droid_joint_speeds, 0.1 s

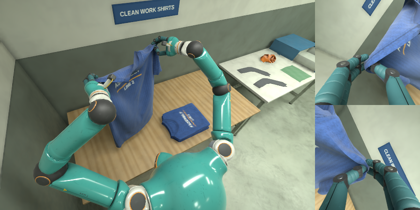R joints 118 60 -42 83 71 -74 61, 584 -134 705, 90 35 -27, 40 -37 84, 0, tips 0 -9 146, 12 3 147, -12 4 148. L joints 122 73 -35 109 -109 102 -92, 434 211 701, 96 -6 -28, -26 -56 -79, 0, tips 0 6 146, 12 -5 147, -12 -4 147. Torso joints 476. Base. Camera -76 219 1099, 56 -33 -76, -47 -88 4

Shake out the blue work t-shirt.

[-0.02, -0.21, -0.09, -0.47, -0.20, 0.36, -0.32, 1.00, 0.000, 0.000, 0.000, 0.000, 0.000, 0.000, 0.000, 0.000, 0.000, 0.20, -0.22, -0.25, -0.02, -0.22, 0.09, 0.22, 1.00, 0.000, 0.000, 0.000, 0.000, 0.000, 0.000, 0.000, 0.000, 0.000, -0.006, 0.000, 0.000, 0.00]
